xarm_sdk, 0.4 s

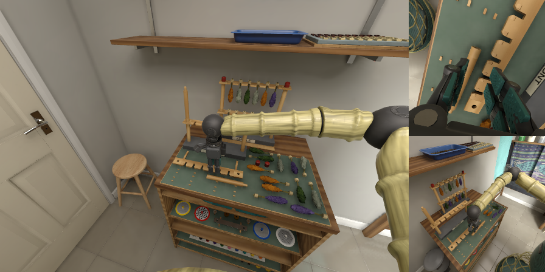R 638 80 97, 7 -5 -100, 100 4 7, 38. Camera 135 18 647, 78 17 -60, 21 -98 0
arm.set_servo_cartesian([637.9, 79.8, 96.6, 176.1, 2.8, 92.3])
arm.set_gripper_position(285)

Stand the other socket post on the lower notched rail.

arm.set_servo_cartesian([624.0, 70.2, 87.1, 180.1, -0.1, 86.7])
